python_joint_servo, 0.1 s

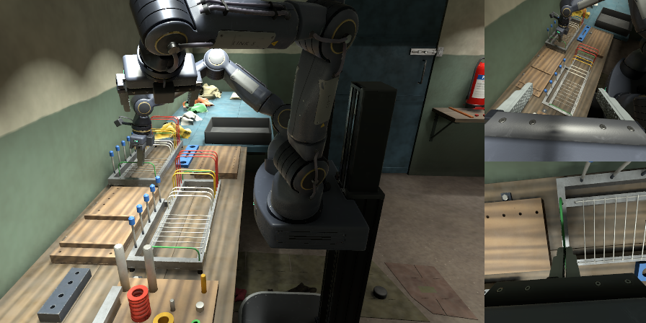R joints 4 53 20 72 -44 59 30, 613 -152 961, 14 0 -99, 0 -100 0, 3. L joints 26 -1 -10 77 33 104 -99, 363 349 1308, 28 -71 -64, -93 -37 0, 110. Torso joints 569. Base. Camera 180 951 1445, 4 -92 -39, -100 -4 0
right.servo_j([0.064, 0.917, 0.347, 1.260, -0.765, 1.036, 0.531])
right.gripper.move(0.003)
left.servo_j([0.452, -0.022, -0.173, 1.337, 0.575, 1.821, -1.726])
left.gripper.move(0.110)
torso.move(0.569)
base.move(0.000, 0.000, 0.000)

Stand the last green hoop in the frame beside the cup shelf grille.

right.servo_j([0.065, 0.918, 0.347, 1.260, -0.765, 1.035, 0.531])
right.gripper.move(0.000)
